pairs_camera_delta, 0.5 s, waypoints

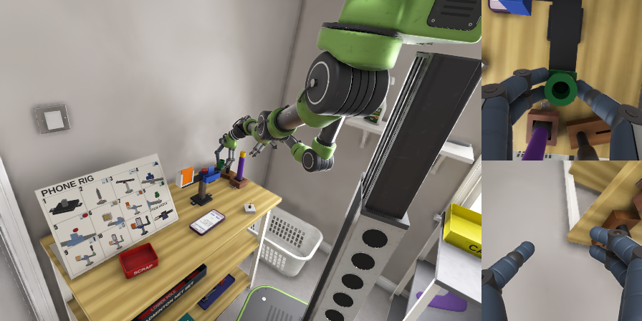R 79 -56 1510, -63 62 47, -20 45 -87, 62, tips 0 -40 145, 12 39 147, -12 39 146. L -96 16 1263, -34 93 14, -77 -36 52, 25, tips 0 21 144, 12 -22 146, -12 -22 146. Base. Camera 776, 13 -87 -47

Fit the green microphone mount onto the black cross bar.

R: position x=+0 y=+0 z=+0 grip=+1 thumb thumb_x=+0 thumb_y=+0 thumb_z=+0 index index_x=+0 index_y=+0 index_z=+0 middle middle_x=+0 middle_y=+0 middle_z=+0 | L: position x=-1 y=-4 z=-10 rotation rx=+2.1 ry=+1.5 rz=-1.3 grip=-15 thumb thumb_x=+0 thumb_y=-28 thumb_z=-13 index index_x=+0 index_y=+28 index_z=-12 middle middle_x=+0 middle_y=+27 middle_z=-12 | base forward=+0 left=+0 turn_left=+0.0
